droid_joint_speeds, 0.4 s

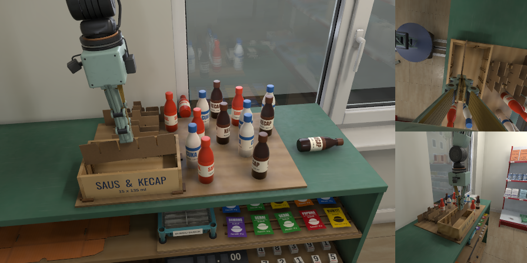R joints 10 39 123 -13 17 92, 650 -132 177, 0 -7 -100, 100 0 0, 2. Torso joints 225. Base. Camera -77 -256 647, 83 -7 -55, -10 -99 -2

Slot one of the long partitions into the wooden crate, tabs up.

[0.07, 0.09, -0.03, 0.40, -0.05, -0.44, 1.00, 0.000, 0.000, 0.000, 0.000]
